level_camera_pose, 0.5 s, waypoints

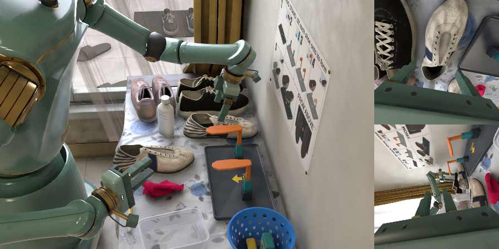R -101 813 826, 65 -4 76, 8 100 -1, 28. L 106 926 1219, -27 96 -1, 5 0 -100, 94. Base. Camera 1028, 0 63 77, 100 0 0
R475703456565496576508600499028 L527732555473596499505500400094 B500500500

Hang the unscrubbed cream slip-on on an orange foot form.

L526745555474597499506500400094
